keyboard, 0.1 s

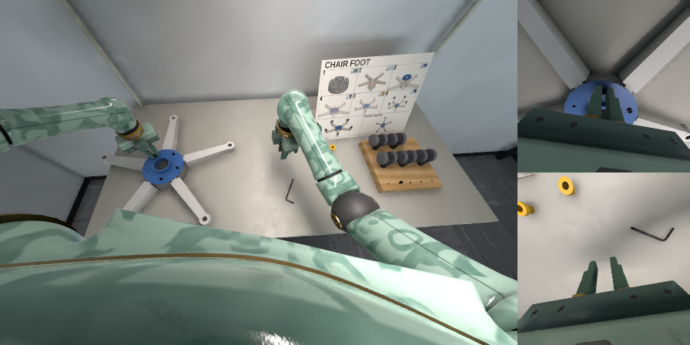R 88 525 355, -1 100 1, 18 1 -98, 24. L -401 553 367, 0 100 1, 82 0 57, 9. Base. Camera 617, 0 89 46, 100 0 0

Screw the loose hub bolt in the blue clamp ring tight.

L> e13 x9
